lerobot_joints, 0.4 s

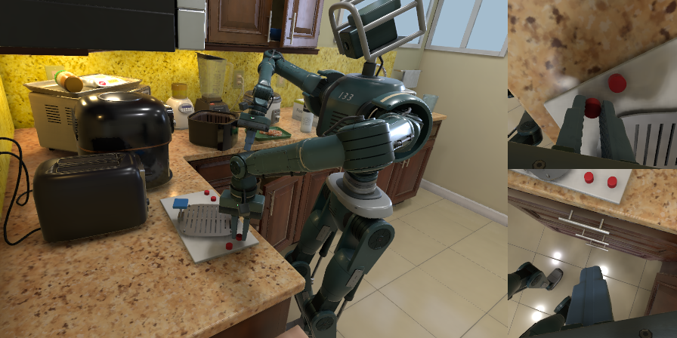R joints 120 58 -125 138 -98 50 -151, 362 -142 149, 27 34 -90, 78 -62 0, 0. L joints 102 46 -124 105 -89 64 -54, 442 224 39, 1 0 -100, 93 -36 1, 17. Torso joints 480. Base. Camera 577 883 549, -21 -88 -42, -98 20 8
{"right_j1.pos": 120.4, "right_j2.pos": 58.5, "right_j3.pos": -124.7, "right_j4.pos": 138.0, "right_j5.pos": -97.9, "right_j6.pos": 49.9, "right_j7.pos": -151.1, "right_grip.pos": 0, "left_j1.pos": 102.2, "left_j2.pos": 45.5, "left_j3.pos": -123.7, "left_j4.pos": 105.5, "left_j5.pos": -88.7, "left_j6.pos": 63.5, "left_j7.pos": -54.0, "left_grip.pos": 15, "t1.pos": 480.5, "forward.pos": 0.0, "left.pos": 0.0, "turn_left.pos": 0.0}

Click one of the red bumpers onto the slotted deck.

{"right_j1.pos": 120.4, "right_j2.pos": 58.4, "right_j3.pos": -124.6, "right_j4.pos": 138.1, "right_j5.pos": -98.0, "right_j6.pos": 49.9, "right_j7.pos": -150.9, "right_grip.pos": 0, "left_j1.pos": 101.6, "left_j2.pos": 40.1, "left_j3.pos": -120.9, "left_j4.pos": 101.8, "left_j5.pos": -86.2, "left_j6.pos": 65.2, "left_j7.pos": -55.4, "left_grip.pos": 0, "t1.pos": 480.5, "forward.pos": 0.1, "left.pos": 0.0, "turn_left.pos": 0.0}
